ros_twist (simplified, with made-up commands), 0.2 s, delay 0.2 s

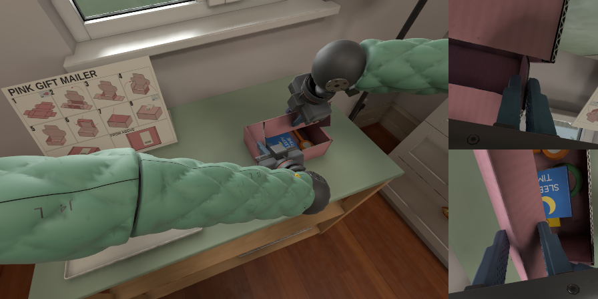R 843 -102 169, 36 3 -93, -93 -7 -36, 32. L 811 -6 111, 93 8 -36, -9 100 -1, 7. Base. Camera 482 161 579, 59 -9 -80, -23 -97 -6

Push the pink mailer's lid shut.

right_twist: {linear: {x: 0.000, y: 0.000, z: 0.000}, angular: {x: 0.00, y: 0.00, z: 0.00}}
right_gripper: {position: 0.031}
left_twist: {linear: {x: -0.028, y: -0.004, z: 0.007}, angular: {x: 0.00, y: -0.03, z: 0.02}}
left_gripper: {position: 0.013}
cmd_vel: {linear: {x: 0.000, y: 0.000}, angular: {z: 0.00}}
